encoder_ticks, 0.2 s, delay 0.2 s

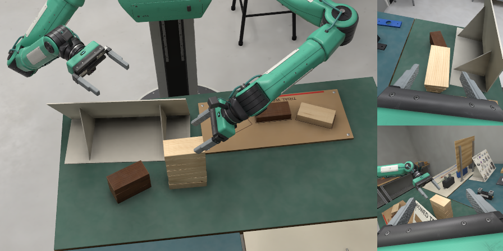R joints 18 42 -6 140 -116 52 5, 507 -164 370, 66 73 -15, 74 -67 -4, 110. L joints 84 43 -90 95 -60 50 -51, 628 72 230, 2 -74 -67, -100 -3 -1, 90. Torso joints 668. Base. Camera 1594 70 1516, -62 -1 -79, 4 100 -5
2250,2528,1980,3639,723,2641,2104,110,3003,2532,1026,3123,1365,2617,1472,90,668,0,0,2048

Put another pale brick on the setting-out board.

2249,2528,1980,3639,724,2640,2103,110,3006,2525,1006,3122,1370,2591,1469,90,669,0,0,2048
